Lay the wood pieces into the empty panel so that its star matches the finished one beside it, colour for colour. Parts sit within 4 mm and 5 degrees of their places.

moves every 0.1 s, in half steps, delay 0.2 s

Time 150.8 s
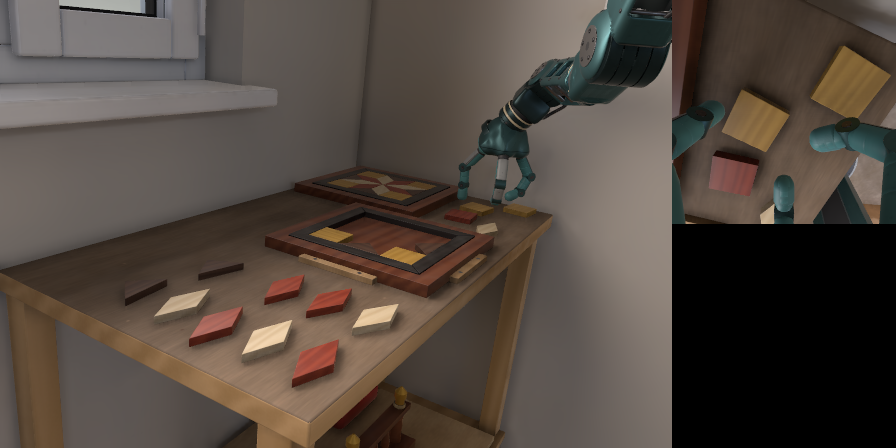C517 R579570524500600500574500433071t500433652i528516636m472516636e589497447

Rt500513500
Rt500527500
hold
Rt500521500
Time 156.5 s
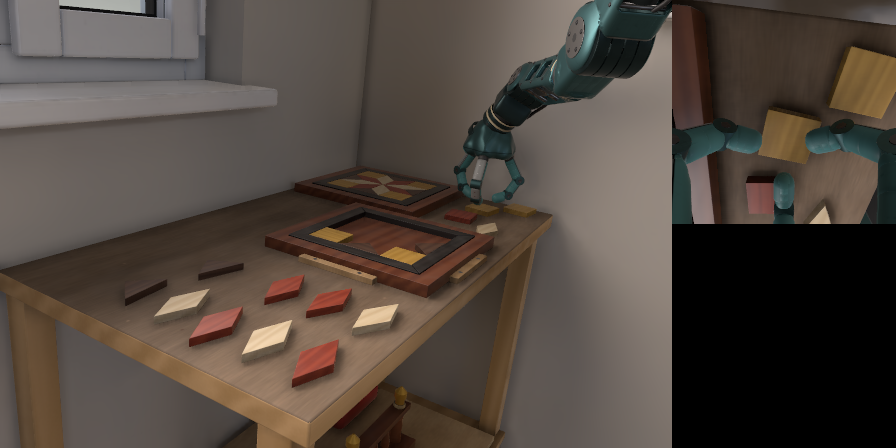C517 R574572529501600500555500416045t500469637i526515638m473515637e585495451

R512488501500498500500
R515494504499498502500
R512496503499498502500
hold
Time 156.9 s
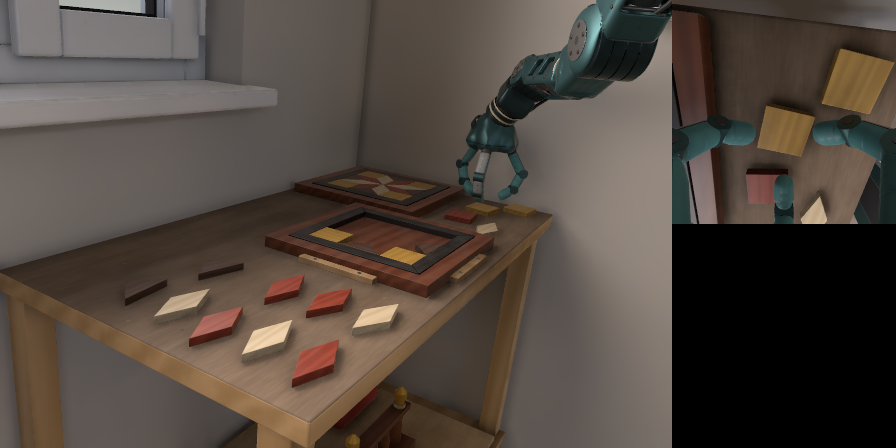C517 R576569529501600500555500416057t500464643i532518642m468518642e586496450

hold
hold
R500512500
R500522500
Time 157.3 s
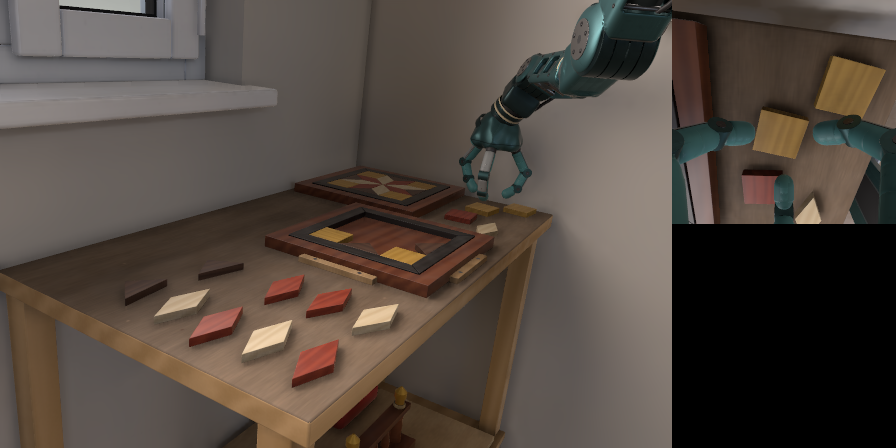C517 R577568529500600500556500417057t500463643i532518642m468518642e586495450

R500528500
R500528500
R500522500
R500512500
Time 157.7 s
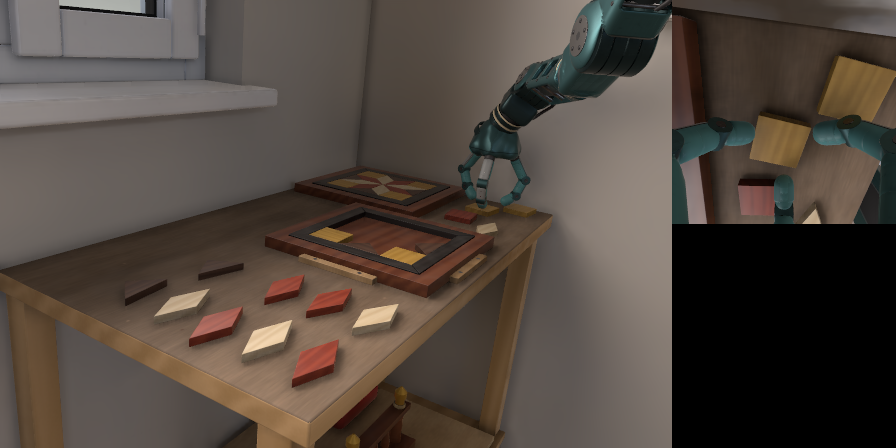C517 R577573529500600500556500417057t500463643i532518642m468518642e586494452

R500506500
hold
hold
hold
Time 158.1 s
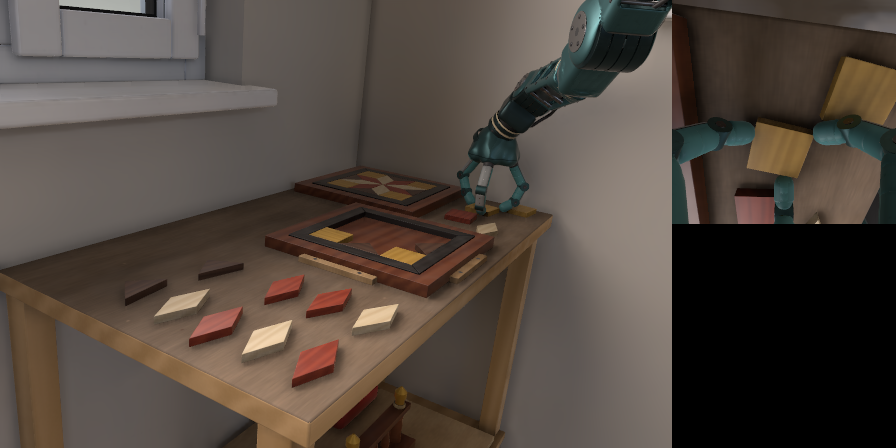C517 R577575529500600500556500417057t500463643i532518642m468518642e586493453

Rt500501498i496497494m505497494
hold
Rt500501499i500500501
Rt500503499i499499501m501500501
Rt500506499i496497501m503498502
Ri494497498m502499502
